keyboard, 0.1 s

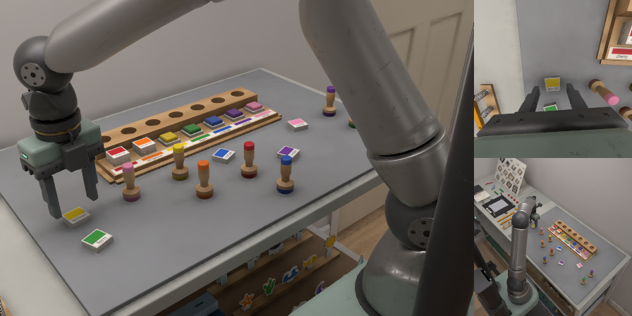R -262 461 651, 0 100 0, 68 0 73, 54. Camera 1371, -1 51 86, 100 1 0

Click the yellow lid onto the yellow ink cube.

-
